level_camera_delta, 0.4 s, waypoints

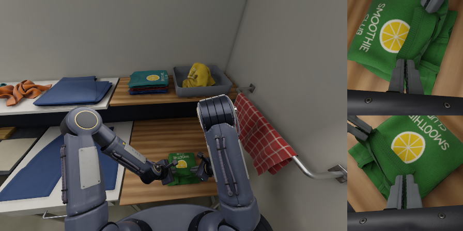R 112 719 303, -49 82 29, 52 1 85, 4. L 0 716 296, 43 82 37, 35 22 -91, 3. Base. Head -5 43. Camera 1552, 0 69 72, 100 0 0

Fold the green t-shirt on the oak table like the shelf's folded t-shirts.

R503538477501498498499 L501540476501505501499 B500500500 E501500
